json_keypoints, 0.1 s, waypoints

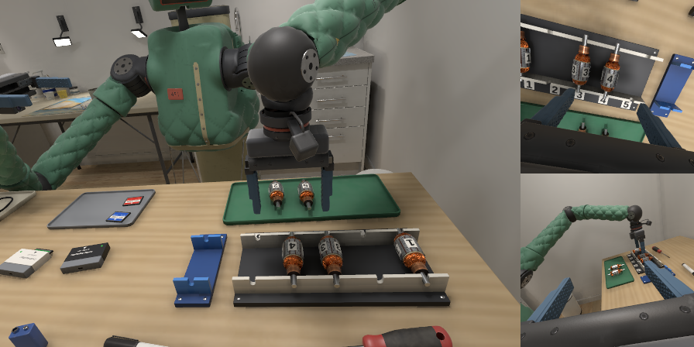R 650 -76 1095, -8 99 -7, 99 7 -7, 110. L 788 426 921, 0 0 -100, 10 -100 0, 97. Camera 1172 466 1184, -86 -19 -47, -16 98 -10
{"right": {"points": [659.3, -195.6, 1103.3, 585.4, -80.9, 1099.5, 714.7, -71.6, 1090.1]}, "left": {"points": [787.7, 425.6, 1040.6, 793.4, 367.6, 920.5, 782.0, 483.9, 920.7]}}

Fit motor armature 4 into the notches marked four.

{"right": {"points": [659.6, -195.3, 1103.1, 585.8, -80.5, 1099.2, 715.1, -71.3, 1090.0]}, "left": {"points": [773.7, 424.2, 1057.6, 779.4, 360.0, 937.7, 767.0, 487.9, 937.5]}}
